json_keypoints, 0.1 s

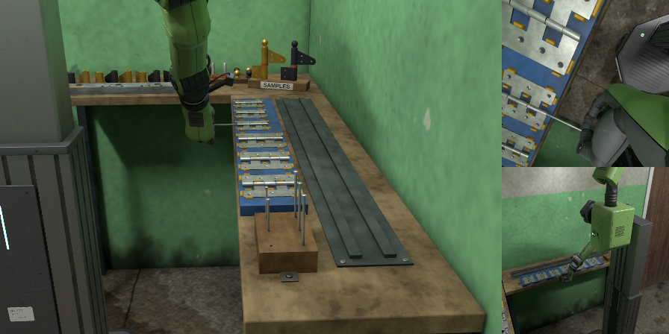R 228 -361 21, 95 -14 -29, -29 6 -96, 0, tips 18 40 106, 20 52 108, 6 46 63, -10 43 56. Base. Camera -1017 -398 406, 93 -5 -37, -5 -100 0
{"arm": {"points": [114.6, -343.7, 56.2, 231.0, -361.4, 30.7, 225.2, -360.1, 11.5], "thumb": [18.4, 39.7, 106.3], "index": [20.2, 51.9, 108.1], "middle": [6.3, 45.6, 62.5], "ring": [-9.7, 42.7, 56.2]}, "base": [0.0, 0.0, 0.000]}

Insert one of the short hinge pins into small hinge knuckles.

{"arm": {"points": [114.8, -345.1, 55.9, 231.2, -362.9, 30.5, 225.5, -361.7, 11.4], "thumb": [21.6, 50.8, 100.1], "index": [21.0, 40.8, 100.2], "middle": [6.4, 45.6, 62.5], "ring": [-9.7, 42.8, 56.1]}}
